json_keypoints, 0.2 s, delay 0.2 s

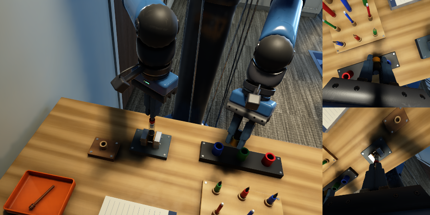R 361 -5 155, 0 0 -100, -26 -97 0, 4. L 325 210 115, 42 -1 -91, -26 -96 -11, 20. Base. Camera 721 149 580, -65 -24 -73, -40 91 6
{"right": {"points": [360.7, -4.7, 274.9, 364.0, 7.1, 154.9, 357.6, -16.5, 154.9]}, "left": {"points": [273.9, 211.2, 223.4, 319.3, 191.1, 112.3, 329.8, 229.3, 116.9]}, "base": [0.0, 0.0, 0.000]}

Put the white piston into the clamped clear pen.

{"right": {"points": [360.7, -4.8, 253.9, 363.3, 5.0, 133.9, 358.1, -14.3, 133.9]}, "left": {"points": [274.3, 211.6, 223.6, 322.3, 200.9, 113.6, 327.5, 220.1, 115.9]}, "base": [-0.1, 0.1, 0.000]}
